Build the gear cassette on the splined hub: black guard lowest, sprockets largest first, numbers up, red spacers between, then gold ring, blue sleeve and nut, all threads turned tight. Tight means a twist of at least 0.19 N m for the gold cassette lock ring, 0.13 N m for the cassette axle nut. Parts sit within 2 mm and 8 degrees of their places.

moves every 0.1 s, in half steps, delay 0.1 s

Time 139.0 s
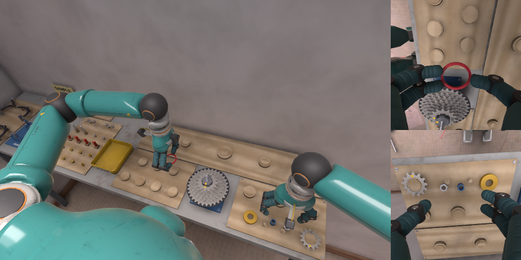C548 R546660312497600501406497534073t500454645i512545647m488545646e589592250 L463651358499600499535502594035t500527629i512475631m488476631e391601375

R576536464 L585462454
R560528472 L588480451
R537518480 L584500450
R520508491 L560530465
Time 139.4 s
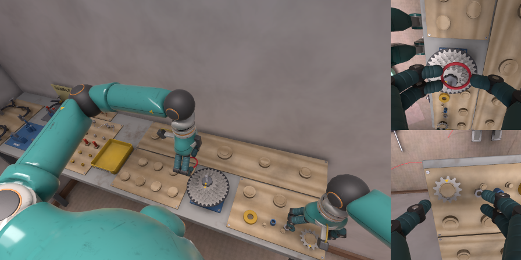C548 R562668304497600501406497534073t500454645i512545647m488545646e587584237 L482643348499600499535502594035t500527629i512475631m488476631e413596373

R506502498 L532554482
R498500501500502500500 L512552493
L504536499
L500524500
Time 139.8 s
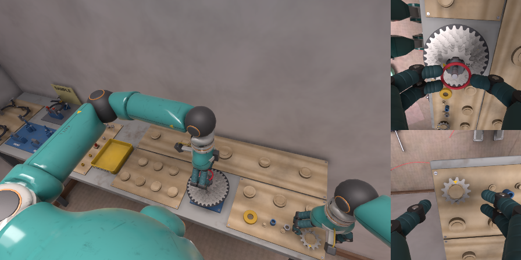C548 R564669303497600501406497535073t500454645i512545647m488545646e586583236 L491651342499600498535502594035t500527629i512475631m488476631e423600371

L500520500
L500512500
R500500500
hold
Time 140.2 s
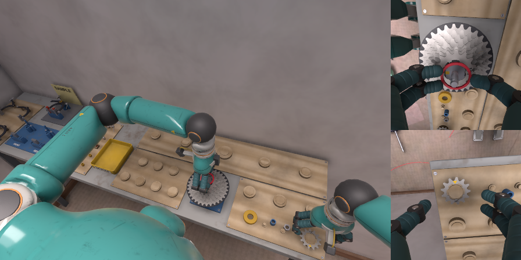C548 R564669303497600501406497535073t500454645i512545647m488545646e586583236 L491656342499600498535502594035t500527629i512475631m488476631e423603371

hold
R500516500t500502500i500499500m500499500 L497504499501500502500
R498534501498498501500t500505500i500496500m500496500 L497506499503500503500
R498540501t500501500i500499500m500499500 L499508498m500503499
R501536502497498499500t500504500i500496500m500496500 L501506497501500502500
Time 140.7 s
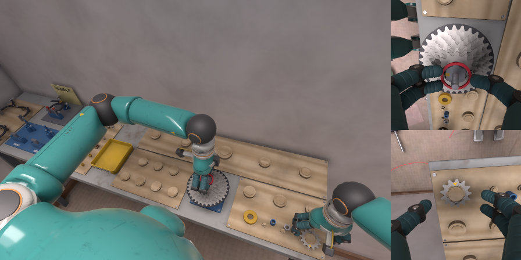C548 R564673303497600500406497535071t500456646i512544647m488544646e587585237 L490656342498600499535501594035t500527629i512475631m488476631e423603371

R500532500t500501500i500499500m500499500 L499506498
R500524500t500504500i500497500m500497500 L500506500
R500514500t500499500i500499500m500499500 L500506500
Rt500499500 L500506500
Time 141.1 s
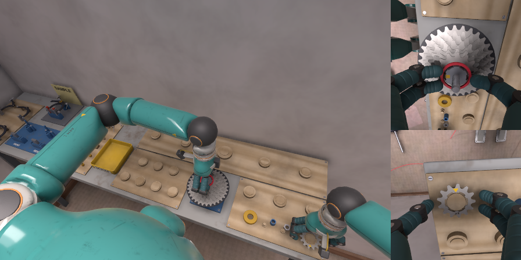C548 R564680303497600499406498534065t500459646i512541647m488541646e588590239 L490658342497600500535501594035t500527630i512475631m488476631e423603371

R500500500 L500506500
L500506500
hold
hold
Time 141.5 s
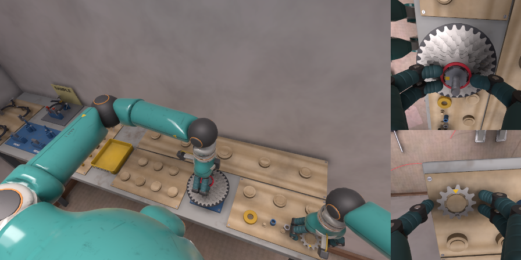C548 R564680303497600499406498534065t500458646i512541647m488541646e588590239 L491659342497600500535501594035t500527630i512475631m488476631e423604371

hold
Rt500508500i500492500m500492500 Lt500498499i500502499m500502499
R501498502t500512500i500488500m500488500 Lt500499500i500501500m500501500
Rt500512500i500488500m500488500 Lt500502500i500498500m500498500
Rt500502500i500498500m500498500 Lt500503500i500497500m500497500
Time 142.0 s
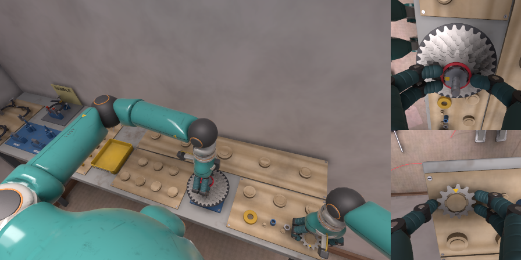C548 R564680303497600499406498534051t500466646i512534647m488533647e588590239 L491659342497600500535501594035t500528630i512475631m488475631e423604371

Rt500503499i500498499m500499500 Lt500505500i500495500m500494500
Lt500503500i500495500
Rt500506499i500495499m500496499 Li500497500
hold
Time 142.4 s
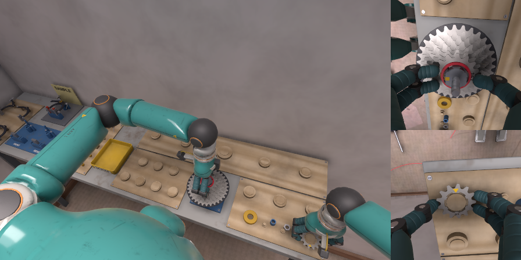C548 R564680303497600499406498534051t500466646i512534647m488533647e588590239 L491659342497600500535501594044t500532630i512470631m488470631e423604371

L500490500
L500472500
R500496500 L498448501
R499490498 L492428501
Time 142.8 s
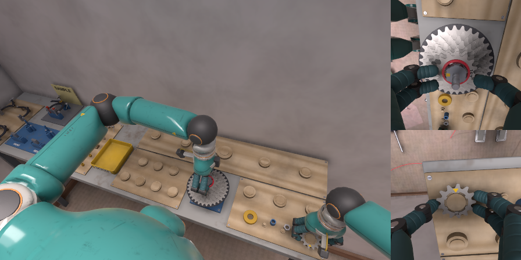C548 R564680303497600499406498534050t500466646i512533647m488532646e588590239 L490655342497600500535501594045t500532630i512470631m488469631e424603371

R497480499 L472432506
R494470502 L441452513
R479460512 L418480520
R449452525e505502524 L408498521
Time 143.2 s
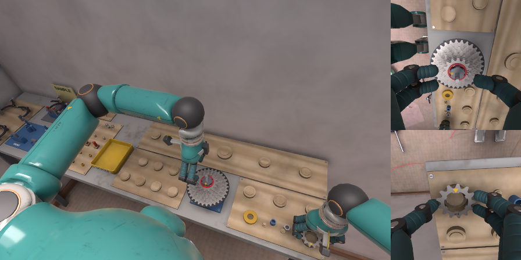C548 R563675304497600499406498534050t500466646i512533647m488532646e588588239 L482642344498600500535501594045t500532630i512470631m488469631e417595372

R428450537499500503500e509518548 L408508521
R417452541e510530567 L409514520
R413456542 L409520520
R414450544 L409514520
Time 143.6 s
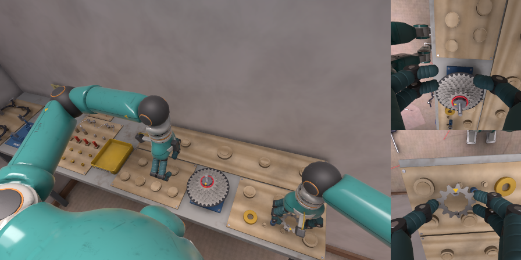C548 R547664312497600499406497534050t500466646i512533647m488532646e589591248 L461645349498600500535501594045t500532630i512470631m488469631e396597375

R411454543 L409516520
R411454543 L415516518
R414454544499500503500 L429514515
R414454544 L449510512
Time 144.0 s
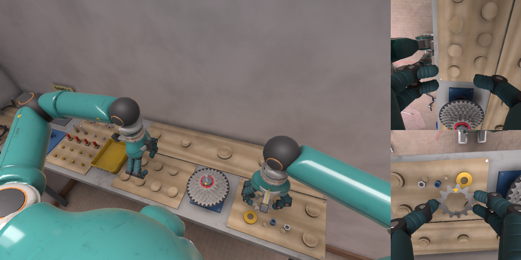C548 R528653322498600499406498534050t500466646i512533647m488532646e588598271 L442648353497600500535501594045t500532630i512470631m488469631e374598371

R413456542 L470506507
R411460543
R410468546
R408482546
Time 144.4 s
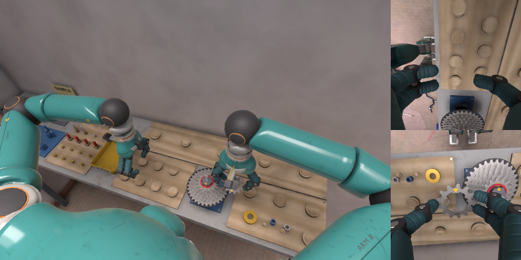C548 R509644332497600499406498534050t500466646i512533647m488532646e578598295 L436649354497600500535501594045t500532630i512470631m488469631e365598368

R418506543
R438534533
R461544521e471520530
R484538508
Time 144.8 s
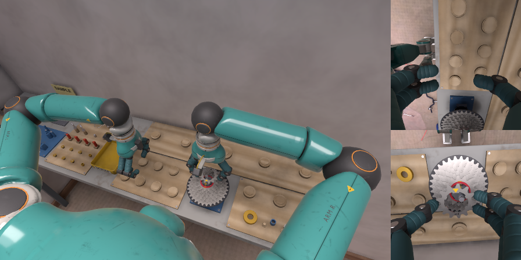C548 R493647340498600499406498534050t500466646i512533647m488532646e564600312 L436649354497600500535501594045t500532630i512470631m488469631e365598368

R498530501
R502524499 L500498500
R502518499
R500508500
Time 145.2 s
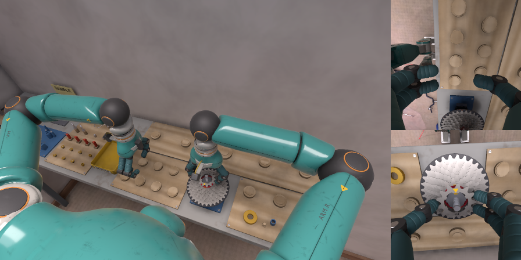C548 R492654341497600499406498534050t500466646i512533647m488532646e563603313 L436649354497600500535501594045t500532630i512470631m488469631e365598368

hold
hold
R500504500502498499500
R500508500506496498500
R500508500
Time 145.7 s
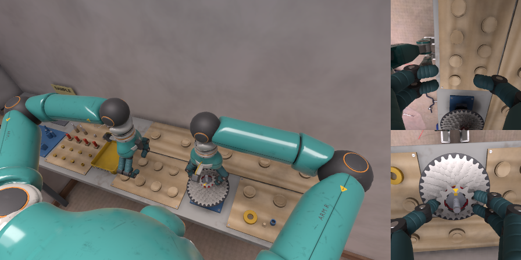C548 R492655341497600500406497533050t500466646i512533647m488532646e563604313 L436649354497600500535501594045t500532630i512470631m488469631e365598368

R500506500
hold
R500502500
hold
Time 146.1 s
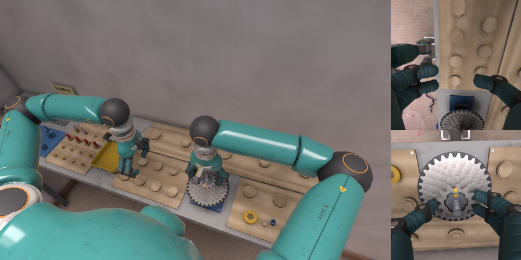C548 R492656341498600502405498532050t500466646i512533647m488532646e563605313 L436649354497600500535501594045t500532630i512470631m488469631e365598368

hold
Rt500504499i500497500m500498500
Rt500501500i500499500m500499500
Rt500499500i500501500m500501500
Rt500498500i500502500m500502500
Rt500497500i500503500m500504500
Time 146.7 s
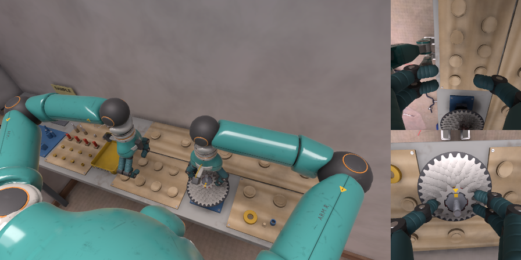C548 R492656341498600502405497532052t500465646i512534647m488533647e563605313 L436649354497600500535501594045t500532630i512470631m488469631e365598368

Rt500496500i500505500m500505500
Rt500494500i500506500m500506500
hold
Rm500503500
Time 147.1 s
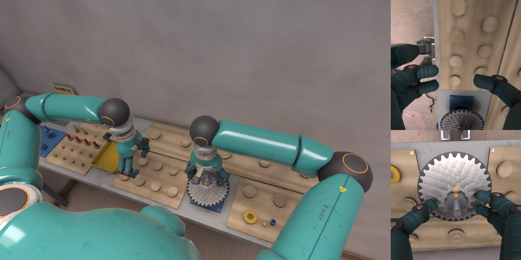C548 R492656341498600502405497532061t500461646i512539647m488538647e563605313 L436649354497600500535501594045t500532630i512470631m488469631e365598368

hold
hold
R500496500
R500492500
R500486500
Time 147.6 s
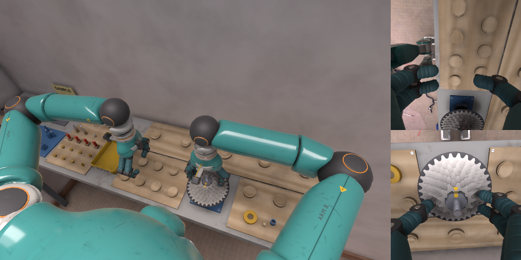C548 R492656341498600502405497532066t500458646i512541647m488541647e563605313 L436649354497600500535501594045t500532630i512470631m488469631e365598368

R500480500
R500486500
hold
hold
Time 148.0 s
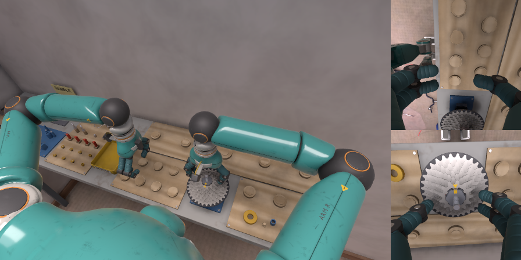C548 R492653341498600502405497532066t500458646i512541647m488541647e563603313 L436649354497600500535501594045t500532630i512470631m488469631e365598368

R500480500
R504462499500496500500
R522454485502472499500
R544460469502446499500
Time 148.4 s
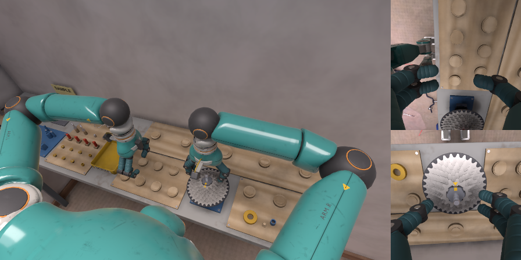C548 R492648341498600502405498531066t500458646i512541647m488541647e563600313 L436649354497600500535501594045t500532630i512470631m488469631e365598368

R565478457499434498500
R574502452499432498500
R571530455499434498500
R565550461501432497500
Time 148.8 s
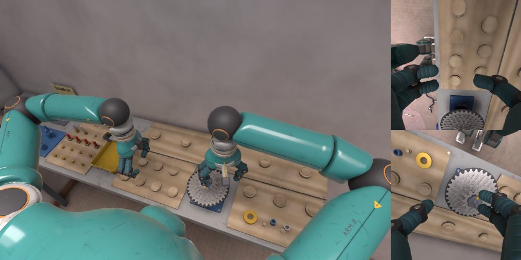C548 R505644332498600501401498486066t500458646i512541647m488541647e574598301 L436649354497600500535501594045t500532630i512470631m488469631e365598368

R558564466501432497500
R552572468501432497500
R547572472501432497500
R540568477501432497500
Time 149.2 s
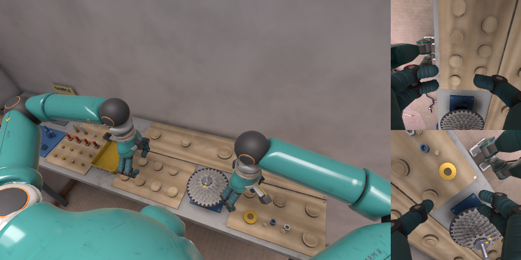C548 R518657324498600500421498439066t500458646i512541647m488541647e583605285 L436649354497600500535501594045t500532630i512470631m488469631e365598368

R524554485501432497500e509512471
R509540495501436497500
R503520501499462498500
R500506500500488500500
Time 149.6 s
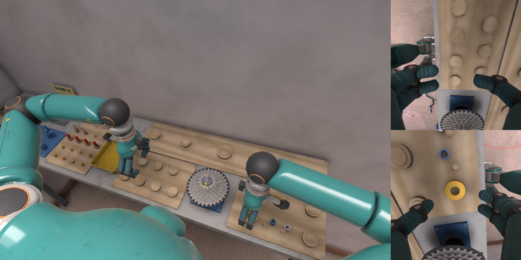C548 R524669320499600499460499408066t500458646i512541647m488541647e586609278 L436649354497600500535501594045t500532630i512470631m488469631e365598368

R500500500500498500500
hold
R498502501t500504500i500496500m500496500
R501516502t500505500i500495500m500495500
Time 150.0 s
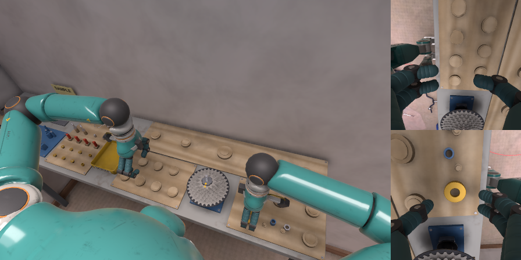C548 R524670320499600498466498406066t500458646i512541647m488541647e585609278 L436649354497600500535501594045t500532630i512470631m488469631e365598368

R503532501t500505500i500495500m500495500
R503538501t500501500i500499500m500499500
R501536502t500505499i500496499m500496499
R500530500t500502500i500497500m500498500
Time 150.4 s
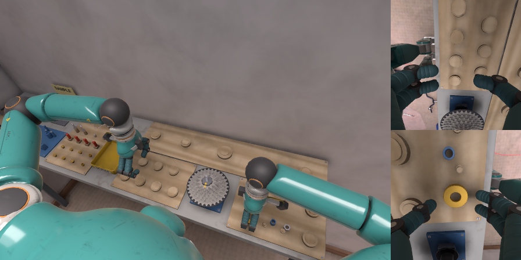C548 R524675321499600498465498406057t500462646i512537647m488536647e585613278 L436649354497600500535501594045t500532630i512470631m488469631e365598368

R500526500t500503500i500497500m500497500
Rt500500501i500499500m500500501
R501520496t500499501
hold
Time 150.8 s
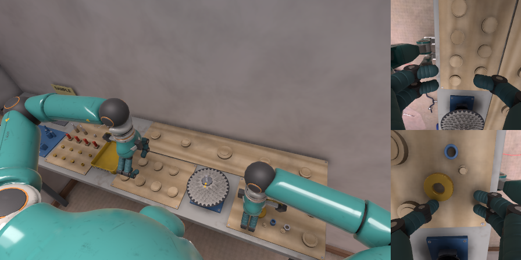C548 R524678321500600501465501406050t500466644i512534647m488534647e585614277 L436649354497600500535501594045t500532630i512470631m488469631e365598368

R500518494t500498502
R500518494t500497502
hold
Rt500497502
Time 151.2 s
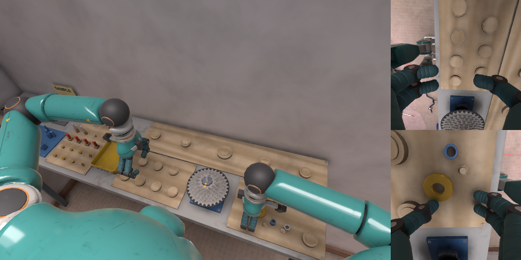C548 R524679321501600502466502406051t500466644i512533646m488535647e585614277 L436649354497600499535502594045t500532630i512470631m488469631e365598368

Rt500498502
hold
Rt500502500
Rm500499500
